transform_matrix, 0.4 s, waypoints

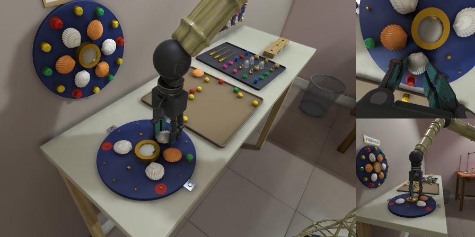R 795 -18 31, 1 2 -100, 96 -27 0, 45. Base. Camera 630 418 523, 21 -70 -69, -93 -35 6
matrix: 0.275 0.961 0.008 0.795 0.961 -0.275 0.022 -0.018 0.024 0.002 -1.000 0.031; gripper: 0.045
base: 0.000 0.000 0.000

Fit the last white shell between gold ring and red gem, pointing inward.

matrix: 0.277 0.961 -0.001 0.795 0.961 -0.277 0.006 -0.019 0.006 -0.002 -1.000 0.036; gripper: 0.035
base: 0.000 0.000 0.001
